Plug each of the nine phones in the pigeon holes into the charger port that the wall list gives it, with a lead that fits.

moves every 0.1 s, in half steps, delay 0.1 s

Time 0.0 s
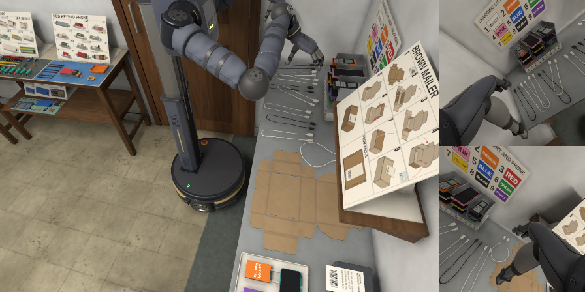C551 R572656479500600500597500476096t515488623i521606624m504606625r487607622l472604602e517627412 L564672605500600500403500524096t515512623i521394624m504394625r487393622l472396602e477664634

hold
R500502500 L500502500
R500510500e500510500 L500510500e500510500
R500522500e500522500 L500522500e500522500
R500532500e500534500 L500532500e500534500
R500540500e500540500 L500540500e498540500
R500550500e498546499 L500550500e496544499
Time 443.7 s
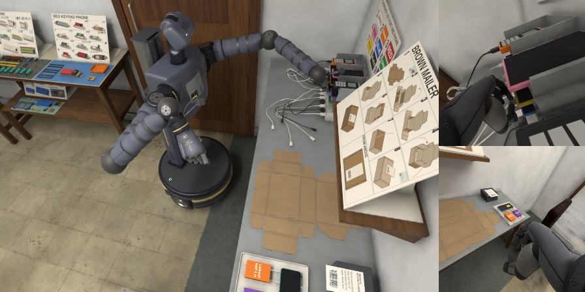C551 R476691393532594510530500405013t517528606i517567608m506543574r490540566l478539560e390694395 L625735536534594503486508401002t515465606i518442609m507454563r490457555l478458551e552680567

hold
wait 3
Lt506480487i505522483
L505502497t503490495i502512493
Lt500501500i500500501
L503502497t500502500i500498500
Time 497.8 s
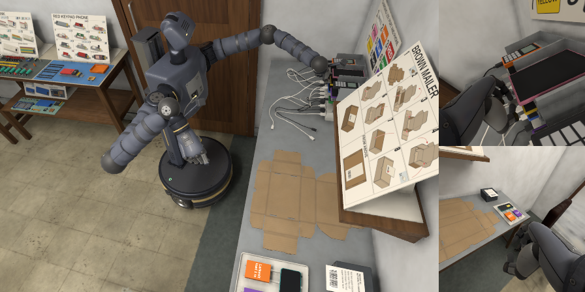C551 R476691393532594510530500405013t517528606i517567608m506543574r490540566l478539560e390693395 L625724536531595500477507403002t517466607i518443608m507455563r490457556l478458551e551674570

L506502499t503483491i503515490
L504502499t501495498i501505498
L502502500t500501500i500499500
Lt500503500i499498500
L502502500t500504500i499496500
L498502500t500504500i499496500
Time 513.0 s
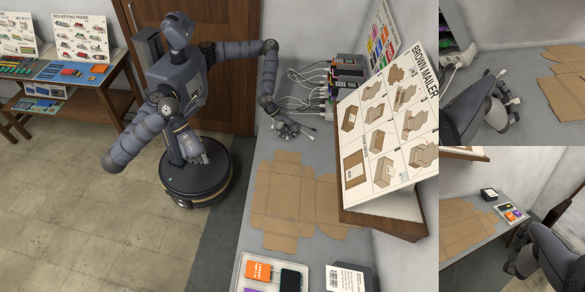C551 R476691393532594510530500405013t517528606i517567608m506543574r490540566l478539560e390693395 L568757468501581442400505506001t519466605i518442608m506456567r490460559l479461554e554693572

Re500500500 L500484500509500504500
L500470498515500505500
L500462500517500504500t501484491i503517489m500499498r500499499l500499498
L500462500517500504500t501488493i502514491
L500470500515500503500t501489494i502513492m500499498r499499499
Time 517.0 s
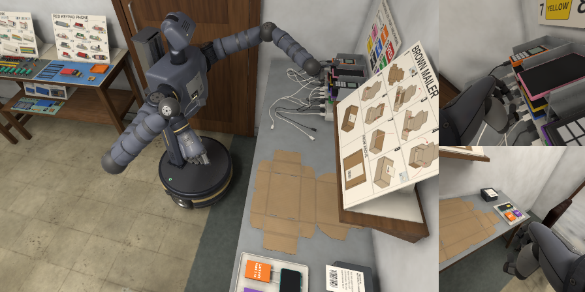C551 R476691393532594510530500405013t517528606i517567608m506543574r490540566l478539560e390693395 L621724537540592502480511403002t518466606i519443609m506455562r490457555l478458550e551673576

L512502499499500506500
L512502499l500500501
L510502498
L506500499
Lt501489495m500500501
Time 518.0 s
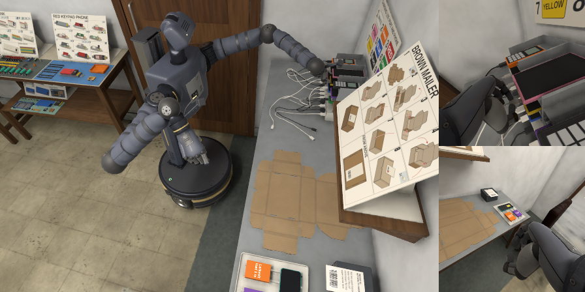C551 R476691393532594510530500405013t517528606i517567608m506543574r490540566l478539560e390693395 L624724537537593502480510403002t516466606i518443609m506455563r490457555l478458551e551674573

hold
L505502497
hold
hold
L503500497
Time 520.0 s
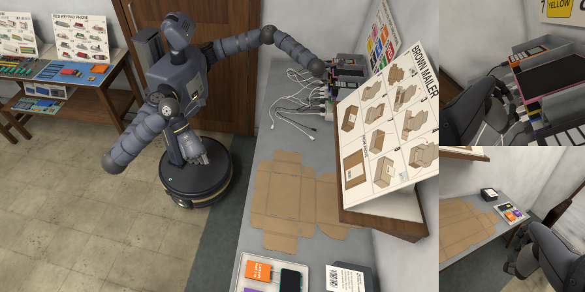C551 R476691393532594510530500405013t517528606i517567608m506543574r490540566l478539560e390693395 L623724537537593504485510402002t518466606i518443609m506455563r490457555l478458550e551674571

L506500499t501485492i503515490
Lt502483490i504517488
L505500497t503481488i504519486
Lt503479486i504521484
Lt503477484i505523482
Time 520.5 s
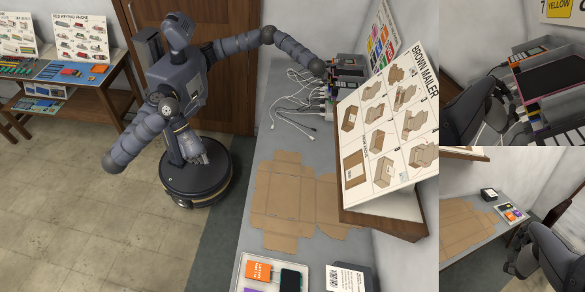C551 R476691393532594510530500405013t517528606i517567608m506543574r490540566l478539560e390693395 L624724537537593504485510402002t517466606i519443609m506455563r490457555l478458550e551674571

Lt504477485
hold
hold
L503502497
L505504497
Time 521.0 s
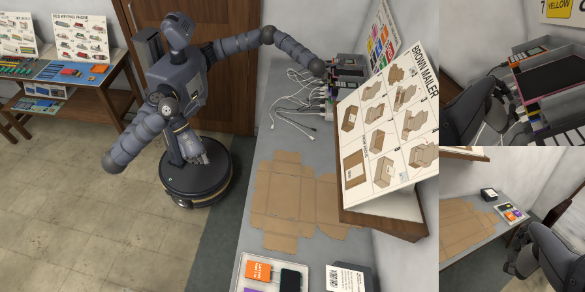C551 R476691393532594510530500405013t517528606i517567608m506543574r490540566l478539560e390693395 L624724536537593504485510402002t517466606i519443609m506455563r490457555l478458550e551674571

hold
L507502496
L509502496
L509502496
L509502496
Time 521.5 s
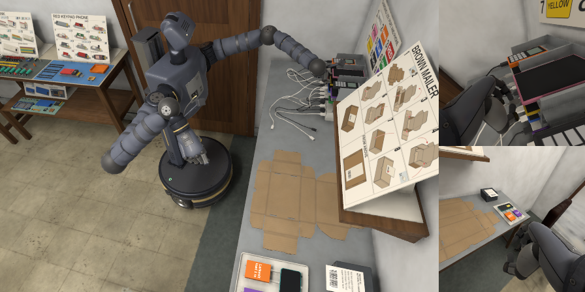C551 R476691393532594510530500405013t517528606i517567608m506543574r490540566l478539560e390693395 L624724536537593504485510402002t517466606i519443609m506455563r490457555l478458550e551675570

L511502495
hold
hold
L508504498
hold
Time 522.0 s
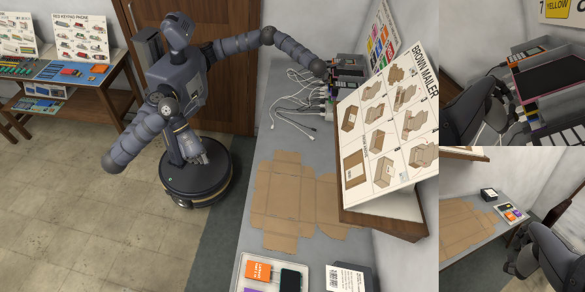C551 R476691393532594510530500405013t517528606i517567608m506543574r490540566l478539560e390693395 L624724536537593504485510402002t517465606i519443609m506455563r490457555l478458550e551675569

hold
L510504498
L512504497
L514504497
hold
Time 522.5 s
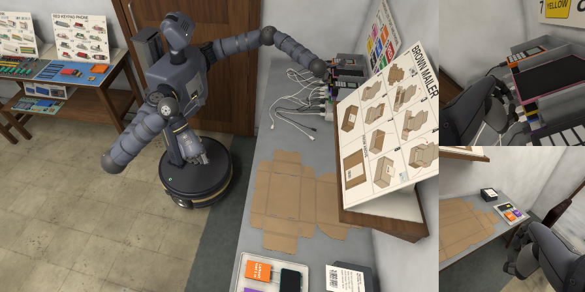C551 R476691393533594510530500405013t517528606i517567608m506543574r490540566l478539560e390693395 L625724536537593504485510402002t517465606i519443609m506455563r490457555l478458550e551675569

L516504496
hold
hold
hold
hold
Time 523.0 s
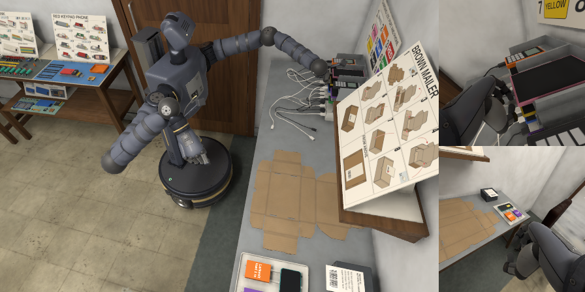C551 R476691393532594510530500405013t517528606i517567608m506543574r490540566l478539560e390693395 L626724536538593504485510402002t516465606i519443609m506455563r490457555l478458550e551675569

hold
L503502497t503488493i502513492
Lt500499500i500501500
L503502497t499502500i499499500
L501502498t500504501i498497500
Lt500505500i499496499
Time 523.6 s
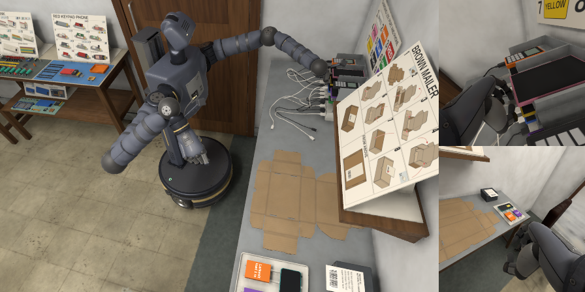C551 R476691393532594510530500405013t517528606i517567608m506543574r490540566l478539560e390693395 L626724536538593504485510402002t515466606i519442610m506455563r490457555l478458550e551675569

L499502502t501504500i499494499m500501503r500501502l500501501
L491502504494504501500t501501500i499495499m500501507r500504504l501502505
L483502506488508503500i500498499m500502507r500501505l500502504
R500498502 L479504507486508501500t501499500m500500506r500501503l501502506
L481504507486508501500i500501500m500500505r500499505
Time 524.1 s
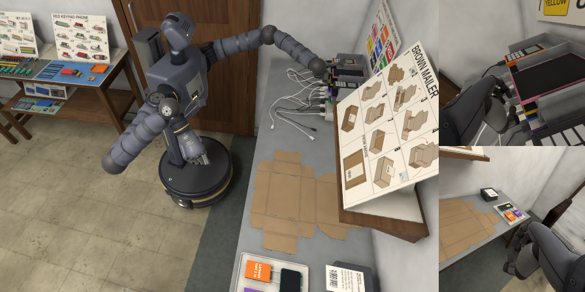C551 R476691393532594510530500405013t517528606i517567608m506543574r490540566l478539560e390693395 L624725536537593499482506402009t516470606i518435608m506457569r490459559l478460554e551675573

L488502503i500501500l501501504
Ll500500502
L499500496t501500500r500500502
L500500498l500500501
Lt500496500i500505500r500501502
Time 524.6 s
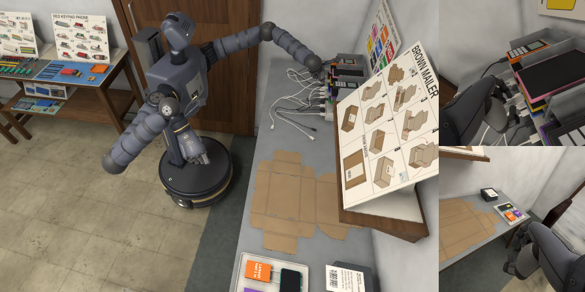C551 R476691393532594510530500405013t517528606i517567608m506543574r490540566l478539560e390693395 L622725536536593492478500402008t517469606i518436608m506457574r490459564l479461559e551674579

L500500500499502502500t500495500
L501500498i500505500
L501500498i501506500
Lt500499500i501506500
Lt500499500i500503499
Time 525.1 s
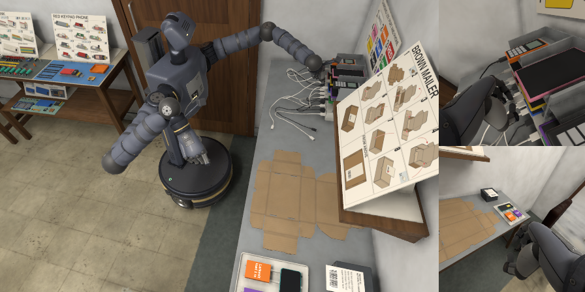C551 R476691393532594510530500405013t517528606i517567608m506543574r490540566l478539560e390693395 L622725536535593491477499403000t518465606i518442609m506457574r490460566l479461560e551674579

Lt500498500i500499499
Lt500497500
Lt500497500
Lt500498498i500504498
L502498501t501494496i501509496m500500497r500500497l500500498
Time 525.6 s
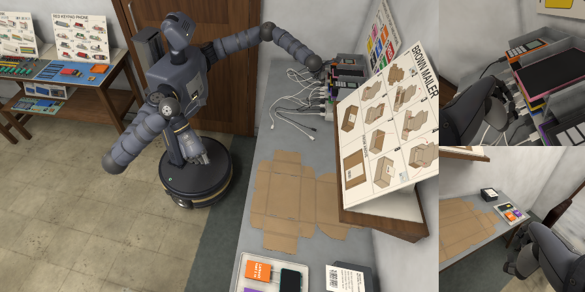C551 R476691393532594510530500405013t517528606i517567608m506543574r490540566l478539560e390693395 L622725536535593491477499403000t517462607i519443608m506457574r490460566l479461560e551674579

Lt501493495i502510495l501500497
L500498500t501492496m500500497r500500497
Lt501494497i501506497m500500497r500500497l501499497
Li501507496m500500497r500500497
Lt501493497i501508496m500500497r500500497l500500498
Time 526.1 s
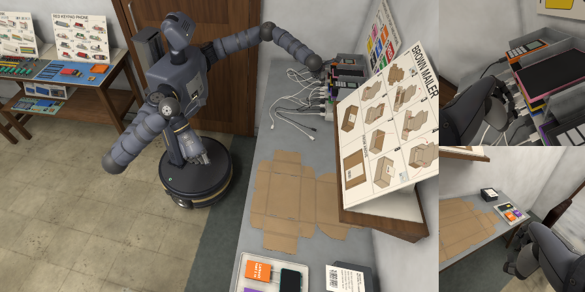C551 R476691393532594510530500405013t517528606i517567608m506543574r490540566l478539560e390693395 L622725536535593491478499403000t518461605i519446607m506457570r490460563l479461557e551674579

L502498500t501492496m500500497r500500497l500500498
L502498501i502509495m500500497r500499498
L506498501t501491495i502510494m500499498l500499498
L510502498t501490495r499499499
L513502493t501490494i501511493r499499499l500499499
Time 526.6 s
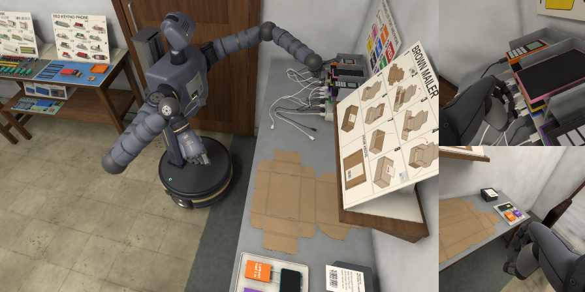C551 R476691393532594510530500405013t517528606i517567608m506543574r490540566l478539560e390693395 L622725537535593491478499402000t518461605i520446608m507456565r490459559l479460553e551674579

L517502492t501489494i500512493
L517502492t502488493i501512492
Li502513492
Lt502487493
hold
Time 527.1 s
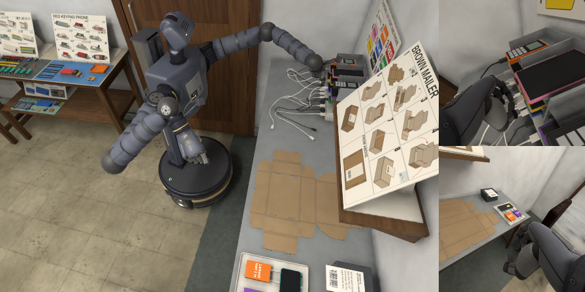C551 R476691393533594510530500405013t517528606i517567608m506543574r490540566l478539560e390693395 L622725536535593491478499402000t517460605i519446608m507456565r490458558l478459552e551675578

Lt503487492i503514491
Lt502492495i502509494m500500502r500500502l501500502
Lt501502499i500498498m500502504r500500504l501502503
Lt501509501i499491500m500503506r500501504l500501504
Lt501512502i499490501m500500507r500500502
R504502499 Lt501512503i499490502r500500502l500500502
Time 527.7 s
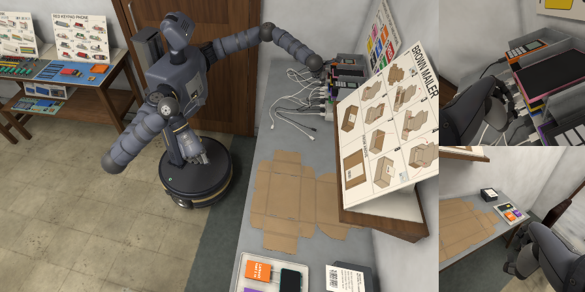C551 R476691393533594510530500405013t517528606i517567608m506543574r490540566l478539560e390693395 L622725536535593491478499403000t517462604i519443606m507458569r490459561l479461555e551675578

Lt500504501i499492502r500500502l500500502
R506502501 L515502503r500500502
L514502505i499495502r500500502l500500502
L510504506
L499506506i500500501r500501501l501500501
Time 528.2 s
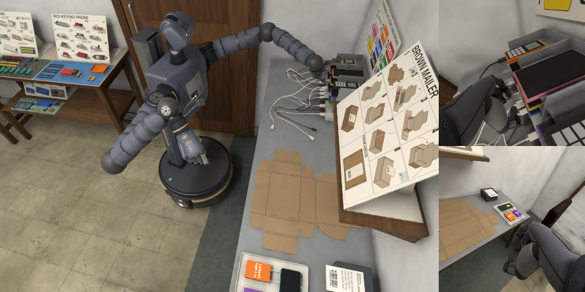C551 R476691393532594510530500405013t517528606i517567608m506543574r490540566l478539560e390693395 L623725535536593491478499403012t518471607i517433607m507456574r490459564l478461558e551674577

L487500505i501503500r500501501
L482492504i501504499
R498498500 L482474504
L482452502
L477426499500504500500
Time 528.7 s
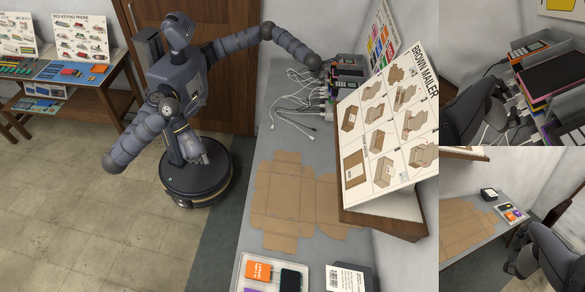C551 R476691393532594510530500405013t517528606i517567608m506543574r490540566l478539560e390693395 L621723537535593491477499403011t518471607i518435608m507456574r490460566l479461559e550673580

L472410494500512500500
L461424483500522502500
L454450472500532502500e483468525
R500500500 L453476468500536500500
L451490466502536500500
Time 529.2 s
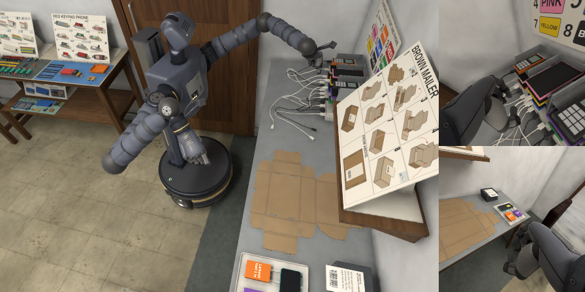C551 R476691393532594510530500405013t517528606i517567608m506543574r490540566l478539560e390693395 L612705533533593486463499407011t518471607i518435607m507456574r490460566l479461559e546664586

L451498466500536502500
L451500466500538502500
L451502466500538502500
L451504466500538502500
L451512466500538500500
